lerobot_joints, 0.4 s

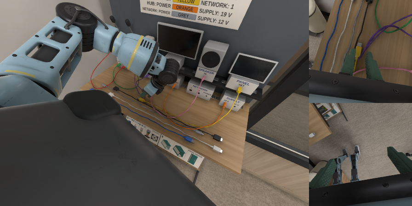R joints 152 56 -102 113 114 -98 56, 433 -276 306, 0 0 -100, 0 -100 0, 110. L joints 129 49 -125 106 79 -97 163, 451 399 68, -16 56 -81, 96 28 0, 22. Torso joints 395. Base. Head 44 50. Camera 173 54 515, 46 45 -77, 70 -72 0
{"right_j1.pos": 152.1, "right_j2.pos": 56.2, "right_j3.pos": -102.4, "right_j4.pos": 112.9, "right_j5.pos": 113.9, "right_j6.pos": -98.0, "right_j7.pos": 56.3, "right_grip.pos": 100, "left_j1.pos": 129.0, "left_j2.pos": 49.1, "left_j3.pos": -124.6, "left_j4.pos": 105.7, "left_j5.pos": 79.1, "left_j6.pos": -96.9, "left_j7.pos": 162.7, "left_grip.pos": 20, "t1.pos": 395.3, "forward.pos": 0.0, "left.pos": 0.0, "turn_left.pos": 0.0, "pan.pos": 44.4, "tilt.pos": 50.1}

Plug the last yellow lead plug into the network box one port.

{"right_j1.pos": 151.4, "right_j2.pos": 56.3, "right_j3.pos": -102.8, "right_j4.pos": 113.1, "right_j5.pos": 113.4, "right_j6.pos": -97.3, "right_j7.pos": 56.2, "right_grip.pos": 100, "left_j1.pos": 125.5, "left_j2.pos": 49.9, "left_j3.pos": -124.7, "left_j4.pos": 103.9, "left_j5.pos": 78.0, "left_j6.pos": -95.1, "left_j7.pos": 163.9, "left_grip.pos": 20, "t1.pos": 400.2, "forward.pos": 0.1, "left.pos": 0.0, "turn_left.pos": 0.0, "pan.pos": 44.3, "tilt.pos": 50.0}
